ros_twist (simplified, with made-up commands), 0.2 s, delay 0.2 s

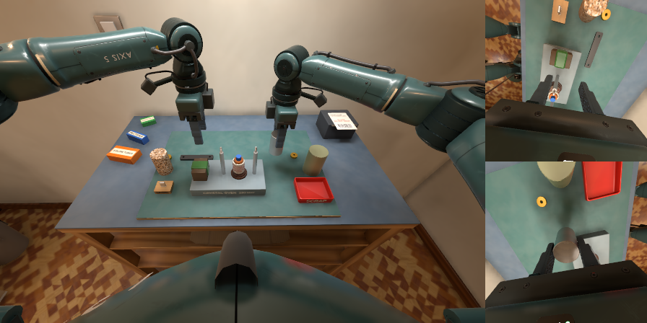R 540 -118 142, 0 0 -100, -100 1 0, 42. L 503 101 195, 0 0 -100, 100 -1 0, 51. Base. Head -1 46. Camera 110 -2 493, 69 -2 -72, -2 -100 0

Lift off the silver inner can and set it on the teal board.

right_twist: {linear: {x: -0.019, y: -0.065, z: -0.122}, angular: {x: 0.00, y: 0.00, z: 0.00}}
right_gripper: {position: 0.037}
left_twist: {linear: {x: -0.035, y: -0.170, z: -0.074}, angular: {x: 0.00, y: 0.00, z: 0.00}}
left_gripper: {position: 0.051}
cmd_vel: {linear: {x: 0.000, y: 0.000}, angular: {z: 0.00}}
head: {pan: 0.00, tilt: 0.00}
